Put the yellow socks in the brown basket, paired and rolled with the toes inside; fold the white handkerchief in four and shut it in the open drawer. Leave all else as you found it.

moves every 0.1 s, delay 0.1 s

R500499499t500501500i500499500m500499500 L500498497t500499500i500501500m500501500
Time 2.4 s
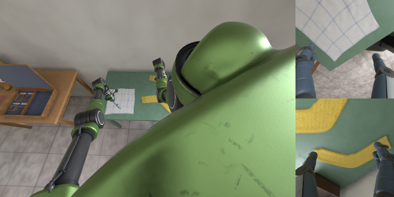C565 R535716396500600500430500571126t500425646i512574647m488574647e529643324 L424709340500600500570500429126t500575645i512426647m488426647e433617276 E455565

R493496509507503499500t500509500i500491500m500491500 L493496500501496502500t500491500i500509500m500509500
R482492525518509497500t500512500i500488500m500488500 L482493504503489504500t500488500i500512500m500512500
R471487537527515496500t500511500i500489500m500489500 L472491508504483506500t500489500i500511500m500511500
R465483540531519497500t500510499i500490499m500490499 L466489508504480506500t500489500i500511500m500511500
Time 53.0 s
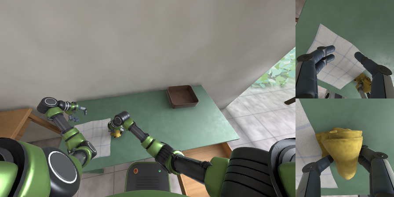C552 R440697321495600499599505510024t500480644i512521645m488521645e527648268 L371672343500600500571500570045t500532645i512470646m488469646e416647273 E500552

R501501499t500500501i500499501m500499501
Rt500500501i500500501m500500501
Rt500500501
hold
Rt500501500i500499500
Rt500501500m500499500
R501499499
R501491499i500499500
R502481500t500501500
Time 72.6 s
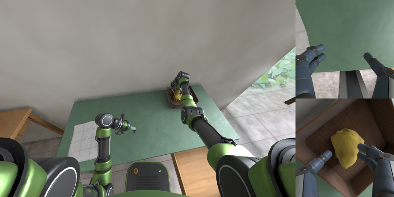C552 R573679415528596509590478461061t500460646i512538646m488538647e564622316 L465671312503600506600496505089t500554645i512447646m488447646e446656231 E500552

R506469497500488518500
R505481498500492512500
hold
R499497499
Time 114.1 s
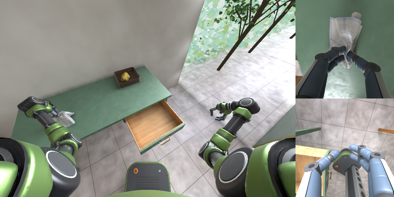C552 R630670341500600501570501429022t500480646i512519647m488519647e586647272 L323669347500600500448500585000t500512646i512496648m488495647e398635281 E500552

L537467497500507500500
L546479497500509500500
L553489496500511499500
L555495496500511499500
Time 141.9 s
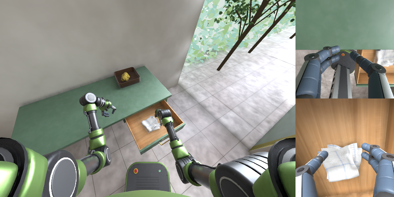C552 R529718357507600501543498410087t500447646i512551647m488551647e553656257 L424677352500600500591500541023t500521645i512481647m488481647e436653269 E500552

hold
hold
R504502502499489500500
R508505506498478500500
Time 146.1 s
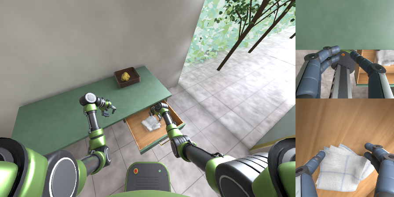C552 R521731370508600496587491451092t500445646i512553647m488554647e548648283 L424677352500600500591500541023t500521645i512481647m488481647e436653269 E500552

R509500504
R512500506t500501500
R513500507
R512500506
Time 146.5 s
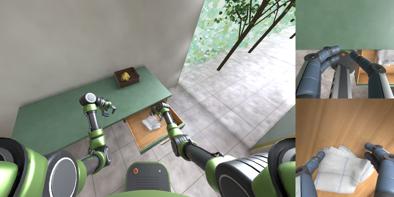C552 R523731372508600496587491451092t500444646i512553647m488554647e549647285 L424677352500600500591500541023t500521645i512481647m488481647e436653269 E500552

R510498505
R508490502
R507480499
R508469497
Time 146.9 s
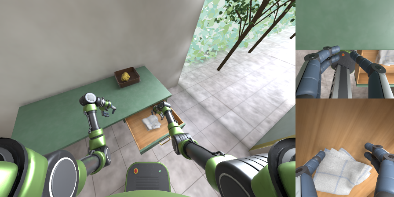C552 R527730373508600496587491451091t500445646i512553647m488554647e550647285 L424677352500600500591500541023t500521645i512481647m488481647e436653269 E500552

R509463497
R507471497
hold
hold
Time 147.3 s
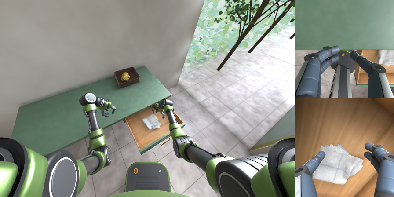C552 R529719373508600496587491451091t500445646i512553647m488554647e551649281 L424677352500600500591500541023t500521645i512481647m488481647e436653269 E500552

hold
hold
R500499499
hold
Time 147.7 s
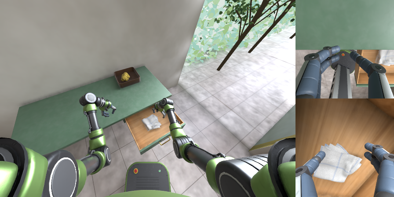C552 R529719373508600496587491451091t500445646i512553647m488554647e551649281 L424677352500600500591500541023t500521645i512481647m488481647e436653269 E500552

hold
R500499500
hold
hold
R500499499
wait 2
R499481485502492501500t500508500i500493500m500492500
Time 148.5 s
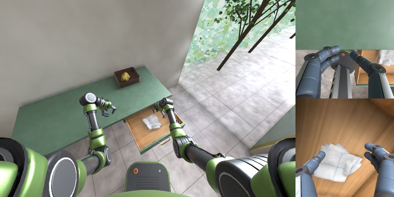C552 R529719373508600496587491451091t500445646i512553647m488554647e551648282 L424677352500600500591500541023t500521645i512481647m488481647e436653269 E500552

R497463470504484501500t500512500i500489500m500488500
R496450457506478501500t500512500i500489500m500488500
R496448451507475500500t500512500i500489500m500488500
R495456444508472500500t500512500i500488500m500488500
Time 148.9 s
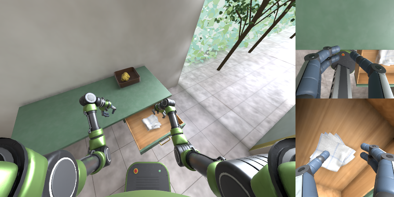C552 R528705362507600504595494470066t500458646i512542647m488541647e552653269 L424677352500600500591500541023t500521645i512481647m488481647e436653269 E500552

R495466438508470500500t500512500i500488500m500488500
R494479432508469501500t500501500i500499500m500499500
R493489428508469501500t500508499i500494499m500494499
R493496426508468501500t500504500i500496500m500496500
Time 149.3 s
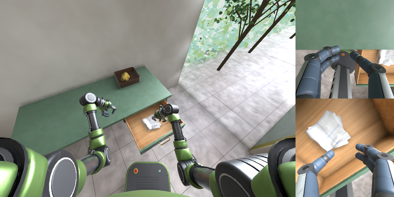C552 R526696341503599516600496504050t500467646i512534647m488533647e555657248 L424677352500600500591500541023t500521645i512481647m488481647e436653269 E500552

R493498425508468500500t500507499i500494499m500495499
R494499425508468500500t500515496i500488498m500488498
R493500425508469501500t500503500i500498500m500498500
R494500426508469501500t500496501m500501501
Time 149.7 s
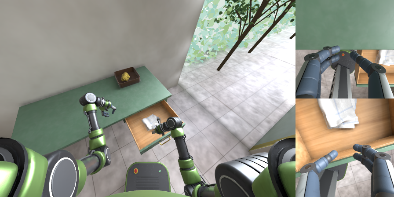C552 R523696316495596526591493540028t500479643i512524646m488524645e560655225 L424677352500600500591500541023t500521645i512481647m488481647e436653269 E500552

R494502427508469501500
R493510431509470501500
R493522439510473502500
R493539459511480503500
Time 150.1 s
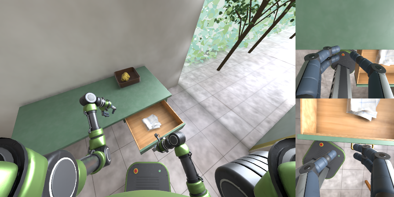C552 R520699293484593533572488568039t500471645i512527646m488528647e569647205 L424677352500600500591500541023t500521645i512481647m488481647e436653270 E500552

R492553482511488505500
R489555505511495506500
R485548520511498506500
R481530533510500506500
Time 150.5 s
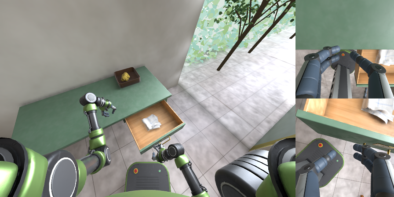C552 R516716292475587543566483573039t500471645i512527647m488528647e572646202 L424677352500600500591500541023t500521645i512481647m488481647e436653270 E500552

R476515540509500506500
R473504546509500506500
R469500552509500505500i500506503
R467499554509499505500i500507503
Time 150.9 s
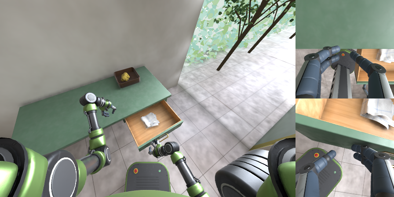C551 R508720305470580551568480571037t500471645i512523644m488528647e569650213 L424677353500600500591500541023t500521645i512481647m488481647e435653271 E500552

R466499555509499505500i500508504
R466498555509499506500i500509504
R467497554509499505500i500510504
R467497553509499505500i500510504
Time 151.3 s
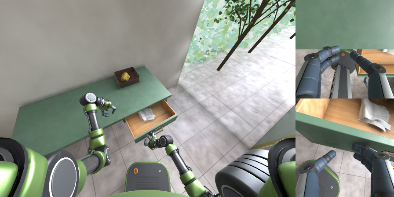C552 R499721321466573559569477569038t500471645i512524645m488528647e565654224 L424677352500600500591500541023t500521645i512481647m488481647e436653270 E500552

R467496554509499505500i500511504
R467496555509499505500i500512503
R467495555508499504500i500512503
R467495555508499504500i500512503
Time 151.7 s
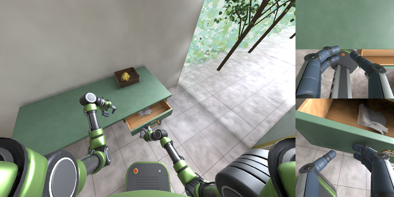C552 R489721337462566565570475567038t500471645i512525646m488528647e559657238 L424677352500600500591500541023t500521645i512481647m488481647e435653270 E500552

R467494555507499504500i500513503
R467494555507499504500i500513503
R468493552507499504500i500514503
R476493539
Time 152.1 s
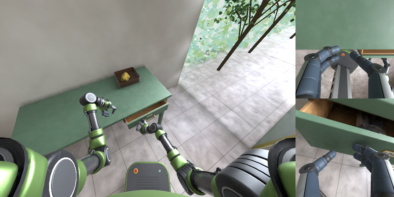C552 R480721353460560569571473565039t500471645i512526646m488528647e551656252 L424677352500600500591500541023t500521645i512481647m488481647e436653270 E500552

R485493524504499501500i500515503
hold
Ri500515502
hold
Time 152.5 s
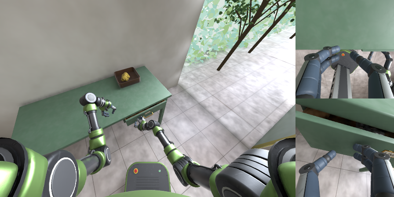C552 R477721357459558571572472564039t500471645i512527647m488528647e549656256 L424677352500600500591500541023t500521645i512481647m488481647e436653270 E500552

hold
R494495512
R491495517
R488495522
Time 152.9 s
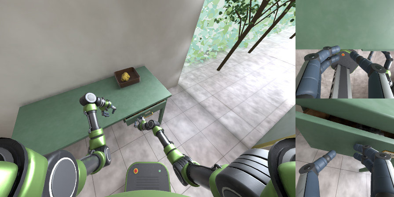C552 R477721359459558571572472564040t500471645i512528646m488528647e549656258 L424677352500600500591500541023t500521645i512481647m488481647e436653270 E500552

R487495523
R487495523i500514503
R487495522
R490495518
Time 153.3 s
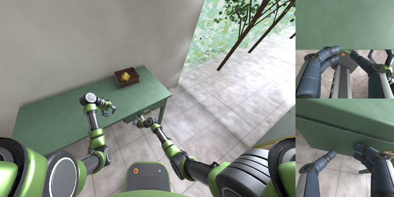C552 R473721364459558571572472564040t500471645i512528646m488528647e546654264 L424677352500600500591500541023t500521645i512481647m488481647e436653270 E500552

Ri500514503
Ri500514503
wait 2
R495495510
R493495512
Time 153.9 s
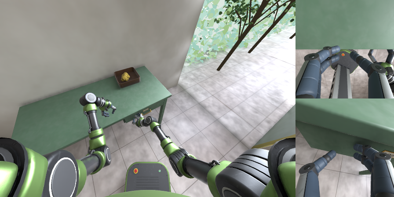C552 R472721365459558571572472564040t500471645i512528646m488528647e545654266 L424677352500600500591500541023t500521645i512481647m488481647e436653270 E500552

R493495513
Ri500515503
hold
Ri500516504
hold
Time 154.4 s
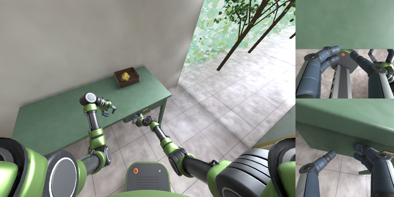C551 R472721366460558571572472563039t500471645i512527645m488528647e544654266 L424677352500600500591500541023t500521645i512481647m488481647e435653270 E500552

Ri500517505
R498491502t500491500i500527503m500509500
R508485486t500490500i500531502m500510500
R518479471i500532501m500509500
R527478457i500526499
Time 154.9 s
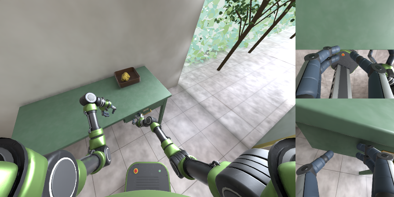C552 R475718362459557571571472564064t500462645i512551648m488536647e548655260 L424677352500600499591500541023t500521645i512481647m488481647e436653269 E500552

R531479448i500496499
R532478446i500483499
R526482456i500482499
R516489473i500489499
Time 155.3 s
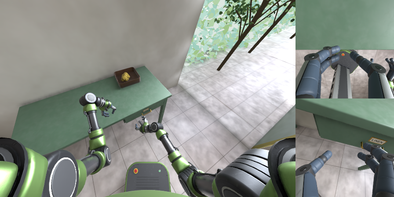C552 R484711345459557571571472565062t500461645i512543647m488538647e557657241 L424677352500600500591500541023t500521645i512481647m488481647e436653270 E500552

Ri500495500
hold
hold
Ri500499500
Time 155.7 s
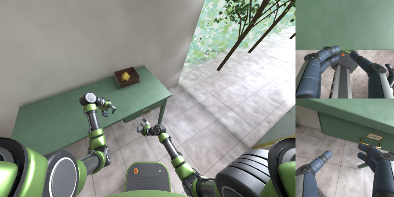C552 R486710342459557571571472565060t500461645i512539647m488538647e559657238 L424677352500600500591500541023t500521645i512481647m488481647e436653269 E500552

hold
hold
hold
hold
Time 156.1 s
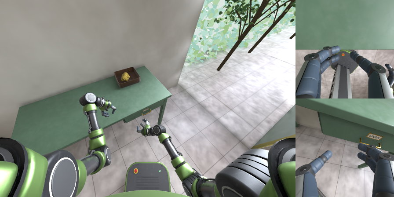C552 R486710343459557571571472564060t500461645i512538647m488538647e559657238 L424677352500600500591500541023t500521645i512481647m488481647e436653269 E500552

hold
hold
hold
hold
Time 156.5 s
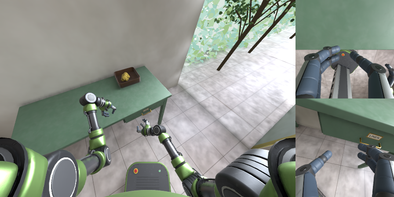C552 R486710343459557571571472564060t500461645i512538647m488538647e559657238 L424677352500600500591500541023t500521645i512481647m488481647e436653269 E500552

hold
hold
hold
hold
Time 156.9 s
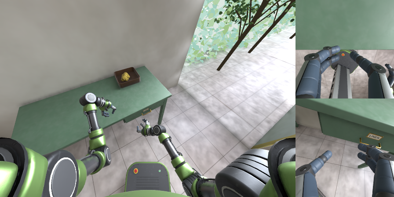C552 R486710343459557571571472564060t500461645i512538647m488538647e559657238 L424677352500600500591500541023t500521645i512481647m488481647e436653269 E500552

done
